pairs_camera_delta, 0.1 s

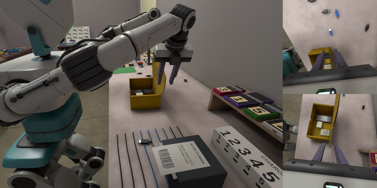R 102 -56 616, -6 63 78, 100 -2 9, 40. L 73 -206 908, -1 93 37, 100 -2 8, 40. Camera 405, -1 -89 -46

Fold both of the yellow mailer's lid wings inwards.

R: position x=+0 y=+0 z=+0 grip=-40 | L: grip=-40
